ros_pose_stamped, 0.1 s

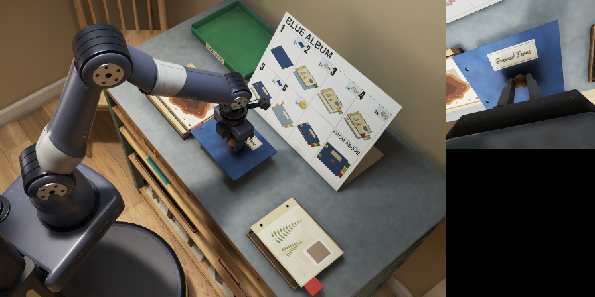R 423 -286 95, 1 0 -100, -36 -93 0, 27. Base. Camera -197 -645 1196, 45 29 -84, 52 -85 -1
pose: {position: {x: 0.4228, y: -0.2857, z: 0.0951}, orientation: {x: -0.983, y: 0.184, z: -0.006, w: 0.001}}
gripper: {position: 0.0266}
base: {forward: 0.0000, left: 0.0000, turn_left: 0.000}

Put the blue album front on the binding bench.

pose: {position: {x: 0.4083, y: -0.3189, z: 0.0896}, orientation: {x: -0.983, y: 0.184, z: -0.006, w: -0.002}}
gripper: {position: 0.0097}
base: {forward: -0.0001, left: 0.0000, turn_left: 0.000}
